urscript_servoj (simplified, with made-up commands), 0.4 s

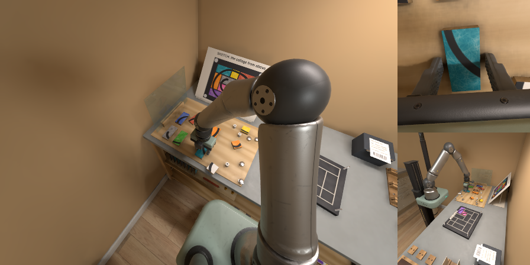R joints -42 33 13 118 -14 31 65, 308 359 25, 0 0 -100, 1 -100 0, 56. Torso joints 510. Base. Camera -6 188 690, 49 30 -82, 53 -85 0
servoj([-0.7340, 0.5761, 0.2341, 2.0513, -0.2447, 0.5430, 1.1364])
rq_move(124)
set_torso([0.510])
set_base([0.000, 0.000, 0.0000])

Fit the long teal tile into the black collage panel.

servoj([-0.7384, 0.5735, 0.2303, 2.0561, -0.2482, 0.5346, 1.1411])
rq_move(187)
